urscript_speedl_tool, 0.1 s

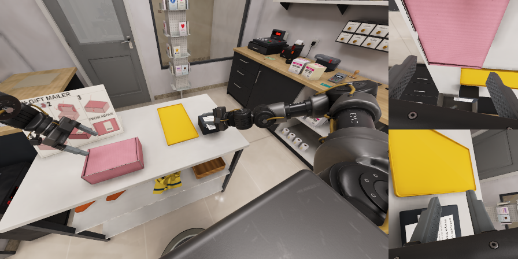R 60 462 533, -71 45 54, -21 -87 45, 35. L -445 430 343, 56 82 11, -14 -3 99, 94. Base. Head -26 46. Camera 612, 0 72 70, 100 0 0

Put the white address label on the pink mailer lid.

speedl(in_tool([0.000, 0.000, 0.000, 0.00, 0.00, 0.00]), a=5) # right
rq_move(175) # right
speedl(in_tool([0.000, 0.000, 0.000, 0.00, 0.00, 0.00]), a=5) # left
rq_move(38) # left
set_base([-0.173, 0.003, -0.41])
set_head([0.00, 0.00])
